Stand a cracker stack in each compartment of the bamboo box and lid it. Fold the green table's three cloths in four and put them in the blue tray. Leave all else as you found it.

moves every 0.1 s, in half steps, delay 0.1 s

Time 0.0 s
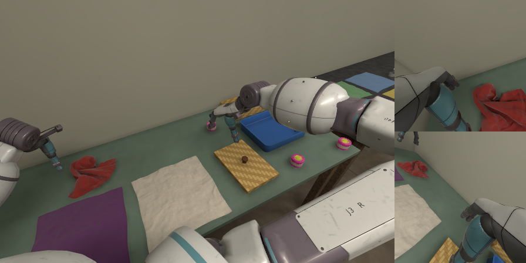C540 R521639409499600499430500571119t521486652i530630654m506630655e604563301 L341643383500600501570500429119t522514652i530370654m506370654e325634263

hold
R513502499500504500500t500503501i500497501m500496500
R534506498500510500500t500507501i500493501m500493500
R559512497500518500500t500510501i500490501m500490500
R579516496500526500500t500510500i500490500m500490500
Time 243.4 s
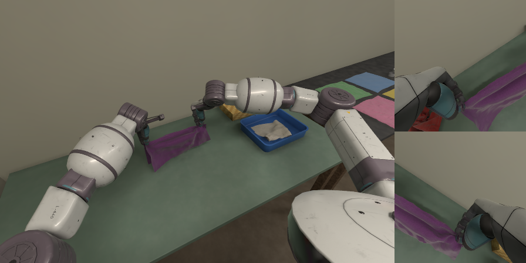C540 R495650441500600500457500590000t522553652i530569655m506565653e622605402 L432649413500600500543500410000t522448651i529431655m506435653e416604276

hold
hold
hold
R502510497 L502508497502500501500
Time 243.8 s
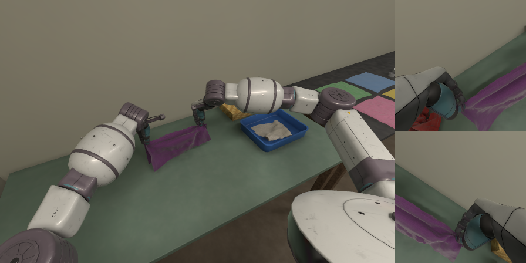C540 R495650442500600500457500590000t522553652i530569655m506565653e622606402 L432649413500600500543500410000t522448651i529431655m506435653e416604276

R503522495502500501500 L503520495
R504534491504500500500 L504534491503500502500
R506538487506500502500 L506540487503500502500
R510540480507500504500e523514498 L509542479506500502500
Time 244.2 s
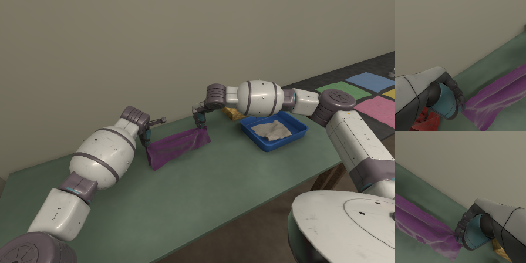C540 R496654441500600501457499590000t522553652i530569655m506565653e623608402 L433653412499600502543502410000t522448651i529431655m506435653e415606275

R513538475507500504500 L512538474508500503500
R515532469509500504500 L515532469509500504500
R517528466509500504500 L515530465509500504500e483514460
R518526464508500505500 L517526463511500505500e484510459
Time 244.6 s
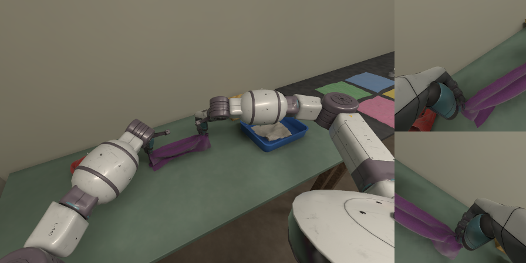C540 R498662436497600507457492590000t522553652i530569655m506565653e628611402 L435661407497600507543508410000t522448651i529431655m506435653e412611269

R517526463508500505500 L517524463510500506500
R518524461509500504500 L518524461508500505500
R518526461509500504500 L518526461509500504500
R518526461509500504500e524512496 L518524461509500504500
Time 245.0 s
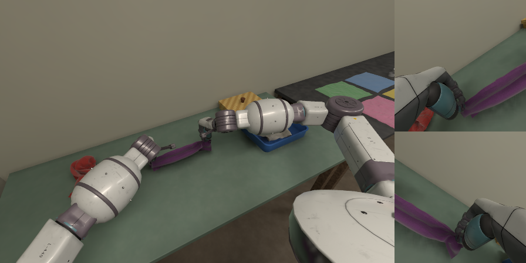C540 R502667429493599514457484589000t522553652i530569655m506565653e633614401 L438666400493599515542516411000t522448651i529431655m506435653e409614260

R519524462509500504500e519510496 L519524462509500504500
R518522461509500504500e517512496 L519524460508500505500
R518522461509500504500e517514496 L518522461508500505500
R518524461509500504500e517518496 L518522461509500504500
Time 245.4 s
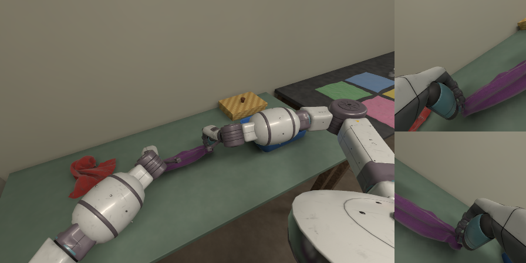C540 R505672421490597521458476588000t522553652i530569655m506565653e638617400 L442671392490597522542524412000t522448651i529431654m506435653e407619252

R518522461508500505500e515520495 L518524461508500503500
R517522463507500504500e512518496 L517522463507500504500
R517520466508500503500e507510497 L517520466507500504500
R515516474506502502500e506510499 L512514474505500503500
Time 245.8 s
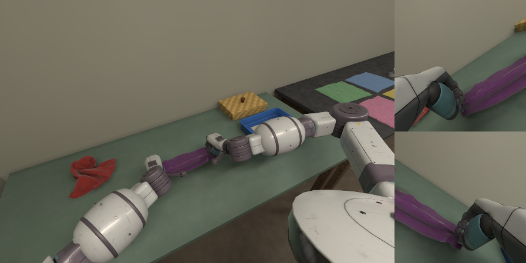C540 R509677413486595528459469586000t522553652i530569655m506565653e641621399 L446676384487595528541531414000t522448651i529431654m506435653e405623245

R509510482e503508499 L509510482503500502500
R504506491500500500500 L505506492
hold
hold
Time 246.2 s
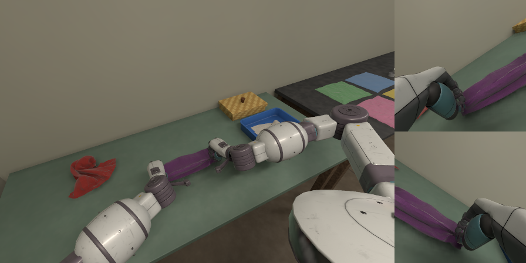C540 R511679409485594531460466585000t522553652i530569655m506565653e642623399 L448678380485594531540535415000t522447651i529431654m506435653e405626242

hold
hold
R502502497 L502502494
R506504490 L505504489
R508508484 L506506483
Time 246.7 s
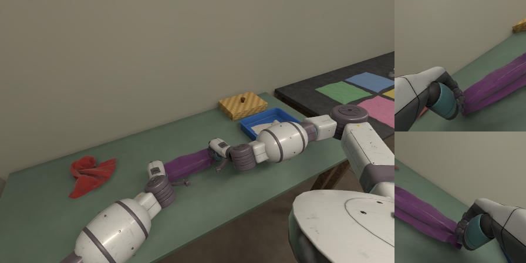C540 R511679409486594530460466585000t522553652i530569655m506565653e642623399 L448678380485594531540534415000t522447651i529431654m506435653e405626242

R509508479 L510508480
R510510478 L511510479
R511512479 L511512479e497500486
R510514480 L510514478
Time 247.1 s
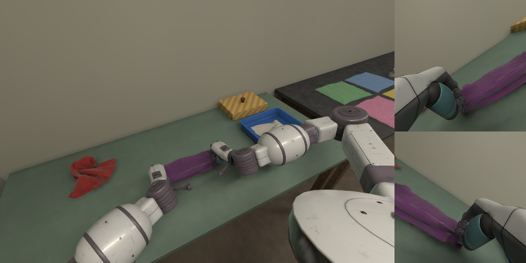C540 R513681405485594530460466585000t522553652i530569655m506565653e642624398 L450680376485594531540534415000t522447651i529431654m506435653e404627239

R509514482 L507514481
R507512485 L506512487
R504508491e497498501 L504508493
L502504497
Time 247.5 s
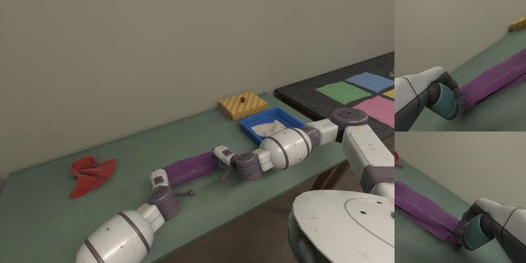C540 R515684401485594531460466585000t522553652i530569655m506565653e643626398 L452683372485594531540534415000t522447651i529431654m506435653e404628237

hold
R500500500
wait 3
Rt502515494i499486494m501498499 Lt501486495i500513495m500501499
Rt501500499i499498498m500507501 Lt500500499i500501498m500493501
Rt500483501i499512499m500515501 Lt499517502i500488500m500485502
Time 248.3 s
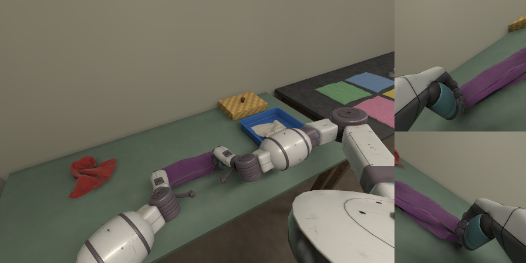C540 R515684400486594530460466585000t522553652i530569655m506565653e643625398 L452683371485594531540534415000t522447651i530431655m506435653e404628237

Rt500477502i500516500m500519502 Lt499522502i500483500m500481502
Rt499479502i500516501 Lt499520502
Rt499490501i500507501 Lt500509500
Rt500497500 Lt500503500
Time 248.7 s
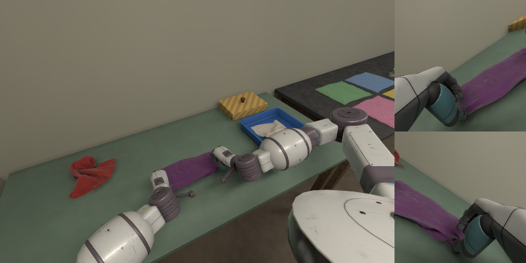C540 R515684400486594530460466585031t522533653i530584655m506584654e643625398 L452683371485594531540534415030t521467653i530416654m506416654e404628237

hold
hold
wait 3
R503500492 L503498492
R508498484 L508496484
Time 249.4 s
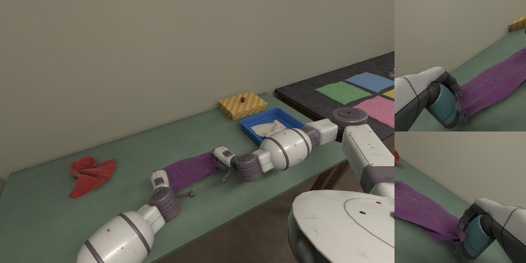C540 R515684400486594530460466585035t522530653i530586655m506586655e643625398 L452683371485594531540534415035t521470653i530414654m506414655e404628237

R512494474 L512494474
R515490469 L515490469498500499500
R513484468498500499500 L515484469497500498500e496484483
R512478474495500497500e502482501 L513478473495500497500e498474489
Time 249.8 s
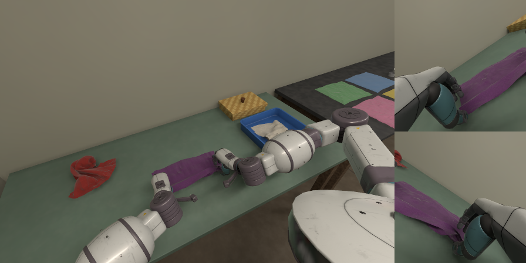C540 R518683395485594530460466585035t522530653i530586655m506586655e644626398 L454681366486594530541534415035t521470653i530414654m506414655e404628233

R509470479492500495500e502474501 L510472480491500496500e496476495
R507466485489500495500e502472501 L507466485489500495500e500472500
R505462492487500494500 L504462493487500494500
R501460498487500494500 L501460498487500494500
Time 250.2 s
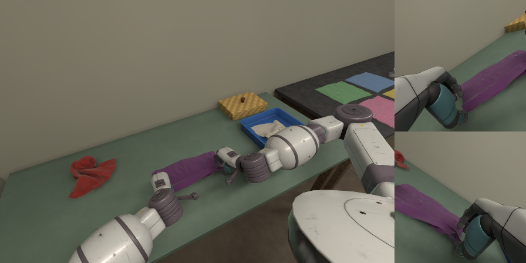C540 R520676390488596524459473587035t522530653i530586655m506586655e644622398 L456675362488596525541527413035t521470653i530414654m506414655e403623232

R498460503487500494500 L501460503487502494500
R497462505487500494500 L497460505487500494500
R498462506487500494500 L497462505487500494500
R500464504487500494500 L498464506489500495500e502468516
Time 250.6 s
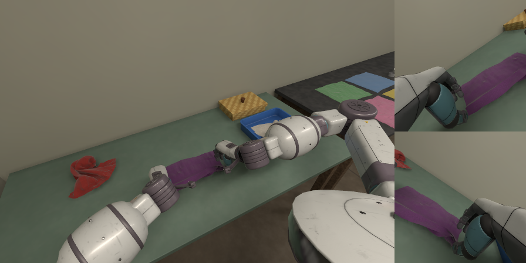C540 R519668390492599515458483589035t521530653i530586655m506586655e645617398 L456667362492599515542517411035t521470653i530414654m506414655e403617234

R498472503492500495500 L500472504492500495500
R498480503495500497500 L498480503493500496500
hold
hold
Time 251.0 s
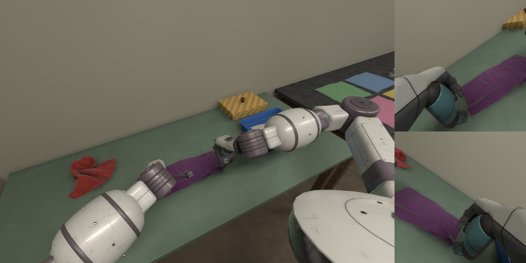C540 R519663391496599510457489590035t521530653i530586655m506586655e644613398 L456662362496599510542510410035t521470653i530414654m506414655e404612236

R500500500
L500500500
R499500502t500499500i500501500m500501500 Lt500502500i500498500m500498500
R496500507498492499500t500496500i500504500m500505500e507490497 L501500503500508500500t500505500i500495500m500495500
R493500515498484499500t500492500i500508500m500508500e518496495 L502500504497516501500t500508500i500492500m500492500
R491500525498476499500t500490500i500510500m500510500e527502491 L504502505497524501500t500510500i500490500m500490500
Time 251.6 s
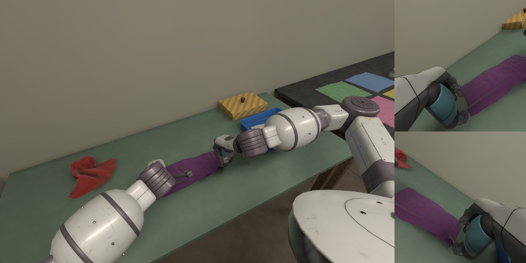C540 R519663391496599509456490589038t521529653i530587655m506587655e644612398 L456662362496599510540510409039t521472653i530412654m506412655e404612236

R489502531498468496500t500489500i500511500m500511500e530504491 L505502508497530501500t500511500i500489500m500489500
R486500534498464496500t500489500i500511500m500511500e530500491 L506502509496534500500t500512500i500489500m500489500
R484502532497464498500t500489500i500511500m500511500e527500491 L505502508497534498500t500512500i500489500m500489500
R486502534497466498500t500489500i500510500m500510500 L505502508497534498500t500511500i500490500m500489500
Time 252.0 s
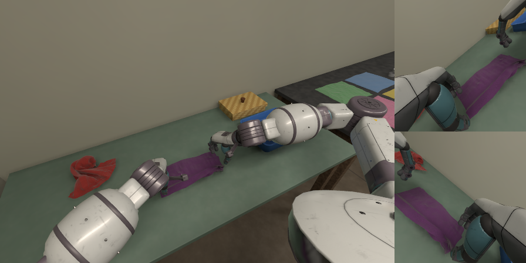C540 R517663397497600507437493578064t521516653i530601655m506601655e649613396 L458662364497600507521508402066t521485653i530398654m506399655e404612235

R486502534497466498500t500489500i500510500m500511500 L505504508497536498500t500511500i500490500m500489500
R485500535498464499500t500488500i500510500m500511500 L506502509496536500500t501511500i500489500m500489500
R485500535498464499500t500489500i500510500m500510500 L506502509497534501500t500509500i500491500m500491500
R486502534497464498500 L510502511498534499500e501498510
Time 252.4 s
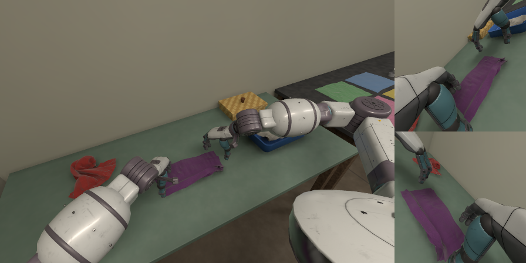C540 R513663404498600504420496559092t521502653i530614655m506615655e652613395 L459663365499600505495505400094t521499653i530385655m506384655e404612234

R484502532497466498500i500503499 L508504510497534498500t500502500e502496516
R481502530498466499500e485494505 L510506511496534500500
R477502528498466499500e481498507 L511506512497534501500
R475504524498464499500e470502509 L513506513498534499500
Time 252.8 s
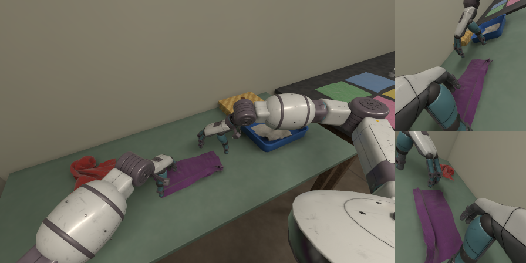C540 R510664411499600502407498537106t521495653i530621655m506621655e650613396 L461664367500600503470502405105t521505653i530379655m506379655e404611237

R473510520498464499500 L515510514497534498500
R466508519498464499500 L517508518497536501500
R464516512499466497500 L521514518497536501500
R457516508500466500500 L525512521498534499500
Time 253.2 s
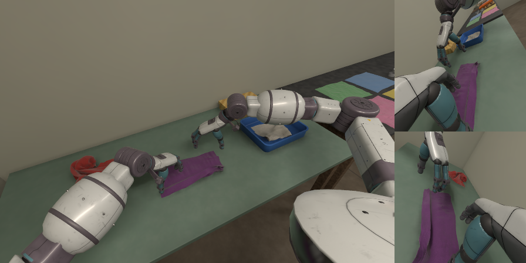C540 R504665415500600500401500511106t521495653i530621654m506621655e643614398 L464665370500600501447501415105t521505653i530379655m506379655e405614244

R453516503500466500500 L526514522498534499500
R451518499500464500500 L531516522500534500500
R447520497500464500500e430514512 L535518527500534500500
R443526492500466500500 L538524529500534500500e517518559
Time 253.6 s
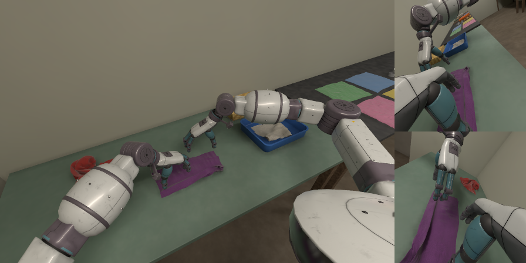C540 R494668416500600500401500485106t521495653i530621654m506621655e630618401 L470668375500600500427500432105t521505653i530379655m506379655e407618254

R439528487501466498500 L541526533500534500500e521516563
R439536477501472498500 L544532535500530500500e526520567
R442542468501480498500 L548540536500524500500e529526566
R456540469500490500500 L543538530500514500500e522520547
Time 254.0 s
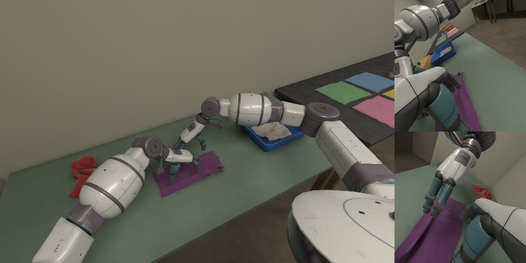C540 R482674413501600500408501462106t521495653i530621654m506621655e614622403 L478674381500600500413500451105t521505653i530379655m506379655e412622267

R470528476502496501500 L532528521500506500500
R487512487 L515514510
R497502493500500500500
hold
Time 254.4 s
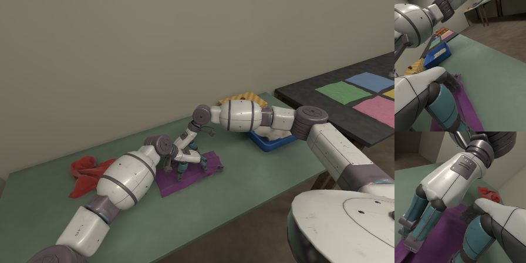C540 R475681408501600501410501457106t521495653i530621654m506621655e607625403 L485680386500600500410500457105t521505653i530379655m506379655e415626275

hold
R500508500 L500506500
R500514500 L500514500
R500522500 L500522500
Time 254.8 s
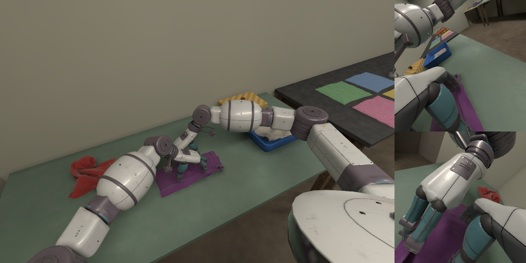C540 R475681408501600500410501457106t521495653i530621654m506621655e607625403 L485680386500600500410500457105t521505653i530379655m506379655e415626275

R499526502 L500526500
R499528502 L500528500
R500526500 L500526500
R501520498 L500520500
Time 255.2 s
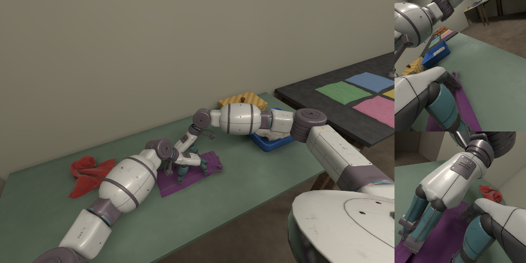C540 R475686408501600500410501457106t521495653i530621654m506621655e607628403 L485685386500600500410500457105t521505653i530379655m506379655e416629275

R500514500 L500514500
L500508500
R500506500
hold
